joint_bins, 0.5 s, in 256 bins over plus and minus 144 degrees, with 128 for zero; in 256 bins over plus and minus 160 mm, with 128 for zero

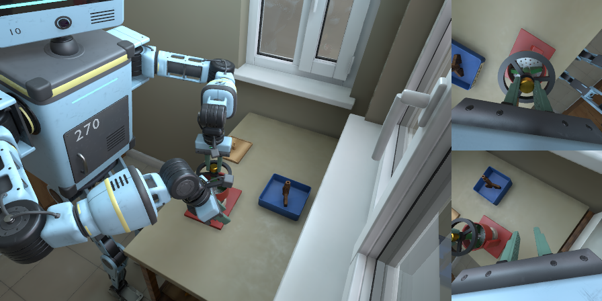R joints 93 29 -80 88 -103 64 13, 581 -63 237, 33 40 -86, 73 -69 -4, 30. L joints 92 33 -83 105 -99 93 0, 443 126 192, 0 -1 -100, -95 -33 0, 27. Torso joints 496. Base. Camera 808 -501 877, -35 68 -64, 88 47 2

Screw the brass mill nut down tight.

128 128 128 128 128 128 128 69 129 128 126 128 129 127 75 0 128 128 128 128
